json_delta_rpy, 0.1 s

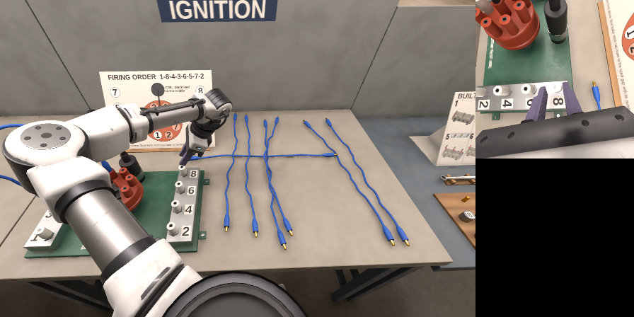R 730 160 127, -7 54 -84, 99 15 2, 28. Base. Head -2 47. Camera 250 -2 633, 68 -2 -73, -3 -100 0

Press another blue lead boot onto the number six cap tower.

{"arm": {"position": {"x": 22.2, "y": -12.2, "z": -9.5}, "rotation": {"roll": 3.2, "pitch": 0.6, "yaw": -1.4}}}
